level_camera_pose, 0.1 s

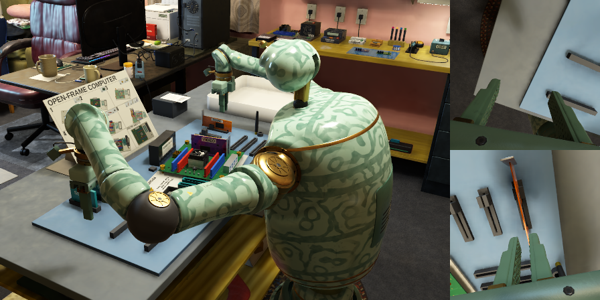R 5 659 1731, 1 100 0, 46 0 89, 12. L -286 592 908, 0 100 0, 32 0 95, 63. Base. Camera 1595, 1 44 90, 100 -2 0
R501665683501600500546500589012 L428648477500600500532500595063 B500500500

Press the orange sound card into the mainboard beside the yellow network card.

R501665683501600500547499588012
